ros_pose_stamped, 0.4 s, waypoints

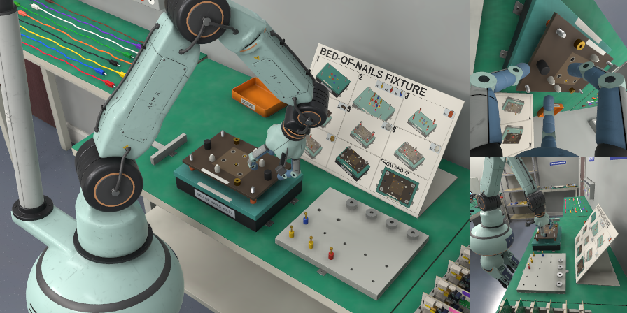R 359 -102 942, 0 46 -89, -1 89 46, 60, tips 0 -38 146, 33 19 146, -33 19 146. Base. Camera -673 -949 2081, 56 52 -64, 65 -76 -5
pose: {position: {x: 0.3595, y: -0.1020, z: 0.9416}, orientation: {x: -0.003, y: 0.971, z: 0.238, w: 0.002}}
gripper: {position: 0.0600}
thumb: {thumb_x: 0.0000, thumb_y: -0.0378, thumb_z: 0.1463}
index: {index_x: 0.0326, index_y: 0.0192, index_z: 0.1465}
middle: {middle_x: -0.0331, middle_y: 0.0194, middle_z: 0.1464}
base: {forward: 0.0000, left: 0.0000, turn_left: 0.000}

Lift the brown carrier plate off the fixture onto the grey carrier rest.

pose: {position: {x: 0.3589, y: -0.0929, z: 0.9056}, orientation: {x: -0.004, y: 0.971, z: 0.239, w: 0.002}}
gripper: {position: 0.0602}
thumb: {thumb_x: 0.0000, thumb_y: -0.0381, thumb_z: 0.1461}
index: {index_x: 0.0327, index_y: 0.0192, index_z: 0.1464}
middle: {middle_x: -0.0332, middle_y: 0.0194, middle_z: 0.1463}
base: {forward: -0.0002, left: 0.0000, turn_left: 0.000}
